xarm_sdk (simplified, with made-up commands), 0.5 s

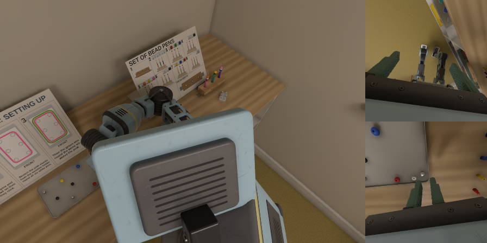R 460 -280 844, 0 -1 -100, -60 -80 1, 18. L 340 135 1044, 0 0 -100, 0 -100 0, 110. Base. Camera 217 66 1741, -4 -55 -83, -100 -5 8
right.set_servo_cartesian([460.0, -279.8, 843.5, 179.6, 0.0, -37.0])
right.set_gripper_position(142)
left.set_servo_cartesian([339.7, 135.4, 1043.8, 180.0, 0.1, 0.0])
left.set_gripper_position(850)
base.move(0.0, 0.0, 0.0)

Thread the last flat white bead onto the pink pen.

right.set_servo_cartesian([482.8, -253.3, 826.2, 180.1, -0.5, -33.2])
left.set_servo_cartesian([339.5, 135.4, 1044.3, 179.9, 0.1, 0.0])
